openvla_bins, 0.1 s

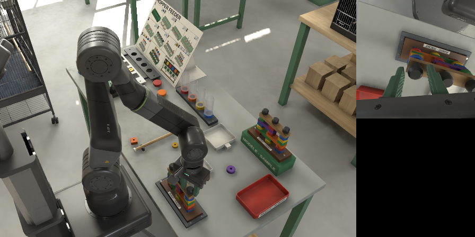R 40 232 1178, -1 70 71, -81 -43 41, 38. Base. Camera 1143, 1 -70 -71

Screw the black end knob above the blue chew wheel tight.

133 120 120 128 128 128 89 128 128 128
